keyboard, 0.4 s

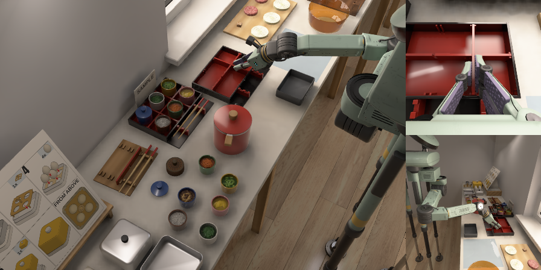R 141 1211 1264, -59 73 35, 51 0 86, 4. Base. Camera 1247, 0 79 61, 100 -1 0

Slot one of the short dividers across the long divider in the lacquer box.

> z10
